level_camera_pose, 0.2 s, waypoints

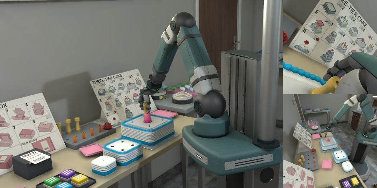R -2 524 1703, 0 100 10, -45 -9 89, 36, tips 15 20 125, 24 71 125, 7 71 126. Base. Camera 1413, -1 25 97, 100 5 0
R500631676500600510455491589036t500500500i500500500m500500500 B500500500

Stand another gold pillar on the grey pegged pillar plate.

R500631676500600510455491589037i500502500m500502500
